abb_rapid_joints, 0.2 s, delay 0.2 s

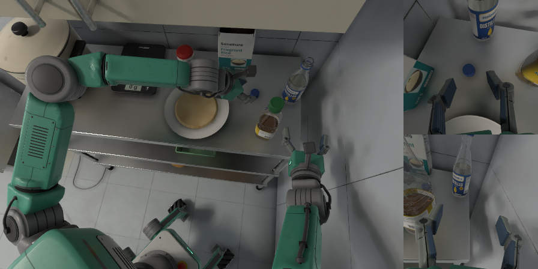R joints 144 -11 9 98 -36 29 -151, 686 -64 91, 80 46 -38, 50 -86 0, 88. L joints 123 25 56 83 100 43 33, 698 154 70, 58 -23 -78, -40 -92 -3, 55. Torso joints 76. Camera 360 -57 736, 19 30 -93, 70 -71 -9
T_ROB_R: MoveAbsJ [143.5,-10.9,9.1,98.3,-35.6,28.8,-151.1], vmax, fine, tool0;
T_ROB_R: g_MoveTo 88.3;
T_ROB_L: MoveAbsJ [122.8,25.4,56.5,83.2,99.9,43.4,32.6], vmax, fine, tool0;
T_ROB_L: g_MoveTo 55.1;
Set_torso [75.9];

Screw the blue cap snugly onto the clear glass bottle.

T_ROB_R: MoveAbsJ [143.9,-12.7,8.3,97.6,-33.1,27.0,-150.5], vmax, fine, tool0;
T_ROB_L: MoveAbsJ [122.7,24.6,55.2,82.3,98.3,42.3,38.1], vmax, fine, tool0;
